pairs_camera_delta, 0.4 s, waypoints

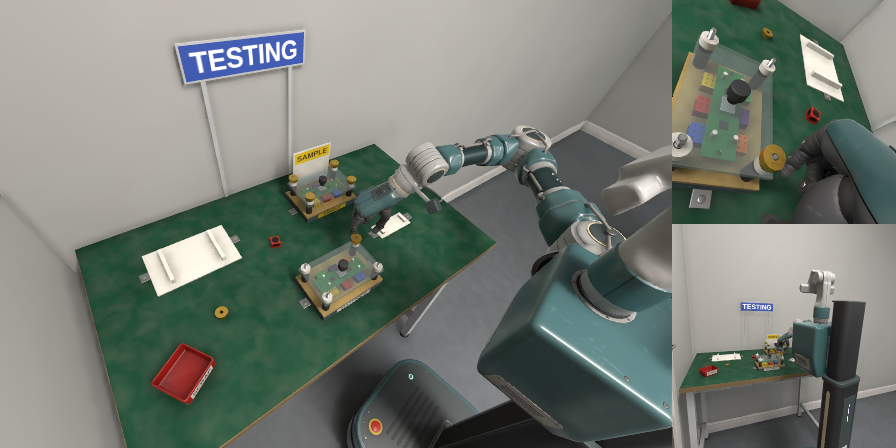R 77 16 784, -12 65 75, -97 9 -23, 22, tips 15 22 124, 15 75 126, 7 44 74, -10 40 66, -22 39 60. Base. Camera 1460, 12 -66 -75

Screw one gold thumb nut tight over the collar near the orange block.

position x=+5 y=+24 z=-20 rotation rx=+0.1 ry=+0.0 rz=-0.1 grip=-3 thumb thumb_x=+0 thumb_y=+0 thumb_z=+0 index index_x=+1 index_y=-5 index_z=-1 middle middle_x=+0 middle_y=+0 middle_z=+0 ring ring_x=+0 ring_y=+0 ring_z=+0 little little_x=+0 little_y=+0 little_z=+0 | base forward=+0 left=+0 turn_left=+0.0
